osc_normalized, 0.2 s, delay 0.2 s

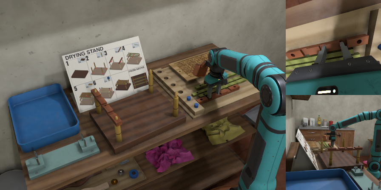R 541 -184 34, 0 0 -100, 2 100 0, 43. Base. Camera -347 675 975, 70 -35 -62, -48 -88 -4

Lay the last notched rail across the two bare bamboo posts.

[0.006, 0.013, 0.149, 0.001, 0.001, -0.093, 0.40, 0.000, 0.000, 0.000]
